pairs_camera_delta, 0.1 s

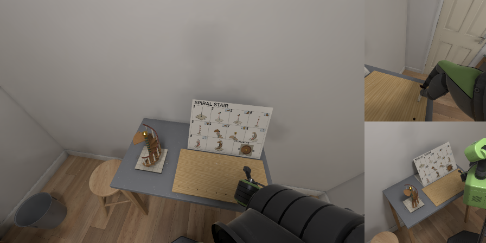R 345 319 630, 16 42 89, 95 16 -25, 0, tips 15 39 124, 16 54 126, 6 44 67, -10 40 59. Base. Head -29 46. Camera 761, 0 -70 -72

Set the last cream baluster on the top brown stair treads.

position x=+0 y=-16 z=-16 rotation rx=+0.0 ry=-0.1 rz=+0.1 thumb thumb_x=+1 thumb_y=+9 thumb_z=-3 index index_x=+1 index_y=-8 index_z=-3 middle middle_x=+0 middle_y=+0 middle_z=-2 ring ring_x=+0 ring_y=+0 ring_z=-1 | base forward=+0 left=+0 turn_left=+0.0
